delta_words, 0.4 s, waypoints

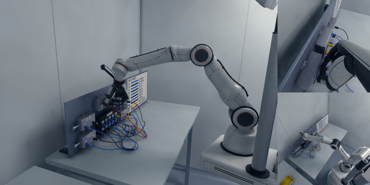R -185 422 1229, -49 86 -11, 37 32 87, 0, tips 27 52 155, 26 79 157, 10 64 89, -14 61 79, -31 59 72. Base. Camera 1471, 0 26 97, 100 -1 0

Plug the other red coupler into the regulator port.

R left 6 tipaway 0t504516491i504483490m500500500r500500500l501501500 B500500500
